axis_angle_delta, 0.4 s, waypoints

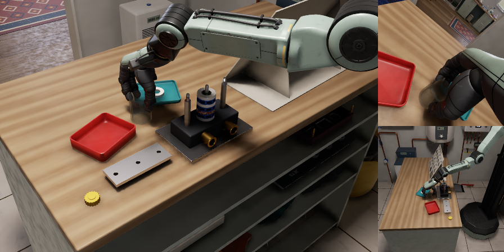R 778 80 60, 0 0 -100, 96 -26 -1, 48, tips 19 21 149, 31 88 150, 8 88 150, -13 51 67. Camera 208 685 628, 45 -64 -62, -81 -58 2

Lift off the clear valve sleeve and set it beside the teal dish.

position: 0.0 0.0 0.0; rotation: 0.22 -0.98 -0.04 0.1; gripper: 5.9; thumb: 0.0 -0.6 0.0; index: 0.0 0.7 0.0; middle: 0.0 0.7 0.0; ring: 0.0 -0.1 0.2
